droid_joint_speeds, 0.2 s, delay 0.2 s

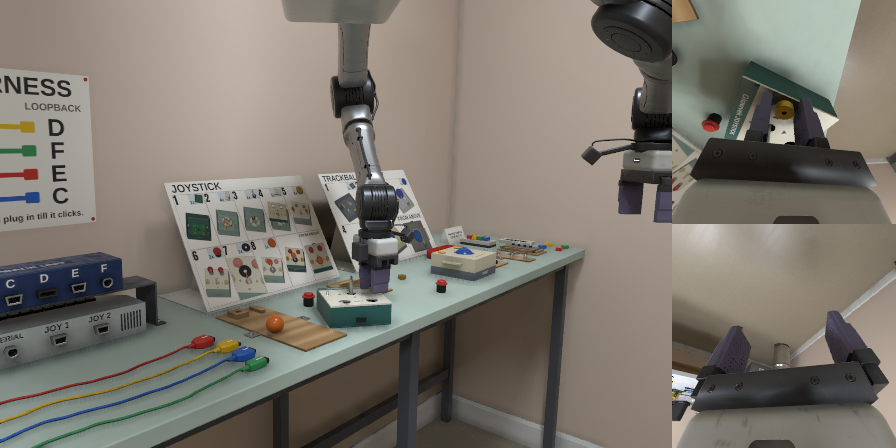R joints 59 -6 -88 50 62 -74 60, 537 87 247, 0 0 -100, 0 100 0, 94. L joints 3 54 -86 104 8 -50 -69, 92 290 63, 0 0 -100, 47 -88 0, 30. Torso joints 735. Base. Camera -45 -825 362, 5 99 -15, 100 -5 1

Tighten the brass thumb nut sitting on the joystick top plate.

[0.00, 0.00, 0.00, 0.00, 0.00, 0.00, 0.00, 0.00, -0.49, -0.10, 0.70, 0.00, 0.07, -0.06, 1.62, 0.68, 0.000, 0.000, 0.000, 0.00]
